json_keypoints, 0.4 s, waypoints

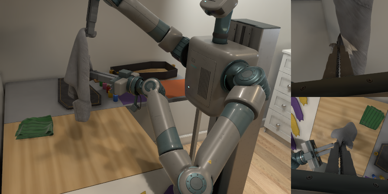R 580 -80 1212, 21 17 -96, 16 -98 -14, 5. L 571 -68 1047, 61 -79 0, 79 61 0, 5. Base. Camera 804 915 1423, -38 -82 -42, -92 40 6
{"right": {"points": [555.0, -100.6, 1327.3, 577.9, -67.7, 1213.5, 582.0, -92.1, 1210.0]}, "left": {"points": [497.7, 27.2, 1047.5, 580.3, -60.7, 1047.3, 560.8, -75.6, 1047.2]}, "base": [0.0, 0.0, 0.000]}

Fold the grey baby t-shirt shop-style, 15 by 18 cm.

{"right": {"points": [553.7, -115.3, 1325.5, 576.6, -80.9, 1212.5, 579.6, -100.3, 1208.9]}, "left": {"points": [503.5, 56.2, 1073.2, 577.2, -37.4, 1055.6, 560.4, -48.3, 1054.4]}, "base": [0.1, -0.2, 0.000]}
